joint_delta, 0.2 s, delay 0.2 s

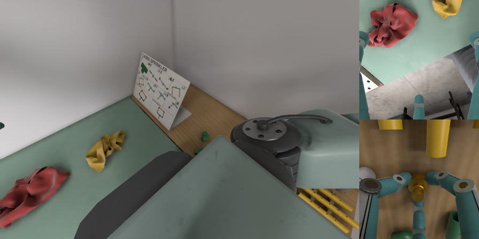R joints 58 139 -138 123 -122 26 103, -129 -517 15, -5 0 -100, 50 87 -3, 23, tips 0 -21 146, 17 9 146, -16 9 145. L joints 118 43 -94 93 -116 130 -86, 485 253 368, 0 0 -100, 0 -100 0, 142, tips 0 82 147, 71 -41 147, -71 -41 147. Torso joints 373. Base. Head -41 53. Camera 78 -50 600, 45 -40 -80, -66 -75 0

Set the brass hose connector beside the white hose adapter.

R502500498500497501501491t500502499i498499499m502498499 B500500500
